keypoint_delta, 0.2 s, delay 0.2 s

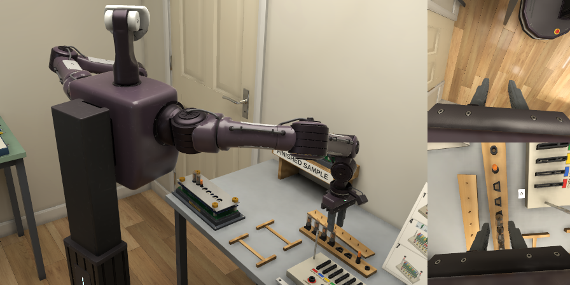R 404 849 1195, 0 100 0, -82 0 -58, 34. L -306 778 1732, 0 100 0, -63 0 -78, 36. Base. Camera 1741, 0 42 91, 100 -1 0

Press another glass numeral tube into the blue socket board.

R499514501501501499501501499 L500500500 B500500500
